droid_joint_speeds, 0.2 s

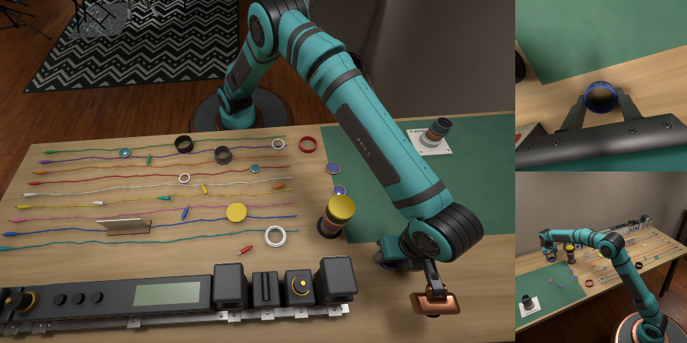R joints -31 31 76 0 72 30, 822 460 775, 0 0 -100, -2 100 0, 52. Base. Camera 961 160 1432, -52 -5 -85, -2 100 -5

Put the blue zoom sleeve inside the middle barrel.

[-0.01, -0.01, -0.01, 0.00, 0.03, 0.01, 0.60, 0.000, 0.000, 0.00]
